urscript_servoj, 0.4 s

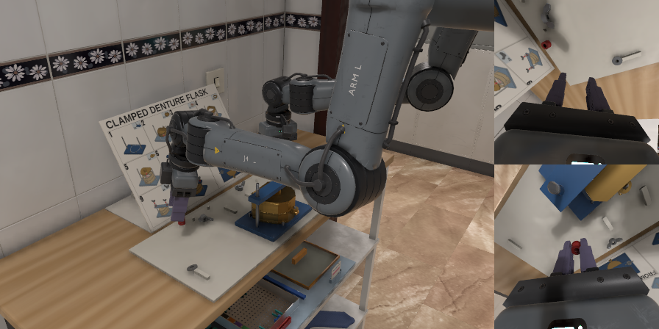R joints 7 -4 -20 79 23 -86 28, 451 -120 98, 1 -1 -100, 50 87 0, 17. L joints -1 8 -6 93 -16 -75 76, 470 243 120, 26 4 -97, -77 61 -18, 40. Torso joints 697. Base. Camera -169 791 633, 56 -70 -44, -78 -62 -1
servoj([0.1197, -0.0620, -0.3516, 1.3819, 0.3933, -1.5065, 0.4862]) # right
rq_move(209) # right
servoj([-0.0261, 0.1456, -0.1055, 1.6206, -0.2857, -1.3131, 1.3289]) # left
rq_move(148) # left
set_torso([0.697])
set_base([0.000, 0.000, 0.0000])

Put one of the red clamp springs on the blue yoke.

servoj([0.0363, 0.0824, -0.6037, 1.7505, 0.4952, -1.7567, 0.6285]) # right
rq_move(255) # right
servoj([0.2991, 0.2333, -0.5530, 1.2191, -0.3043, -1.1173, 1.1562]) # left
set_base([0.000, 0.000, 0.0002])
